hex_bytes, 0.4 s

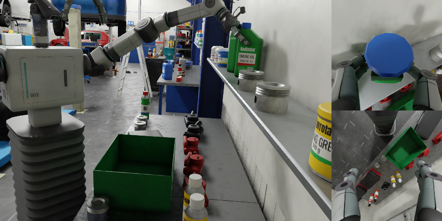R -291 -37 1054, 0 100 0, 76 0 66, 126, tips 0 -75 146, 12 74 147, -12 74 147. L 349 27 1206, 64 66 -39, -52 0 -85, 53, tips 0 35 145, 12 -35 147, -12 -35 147. Camera 676, 1 27 96, 100 -5 0

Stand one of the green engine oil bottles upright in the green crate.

8018008008008008000008008008008008008008008008008008097F2800800800BB58007007BD8008DE7D08008E07CF
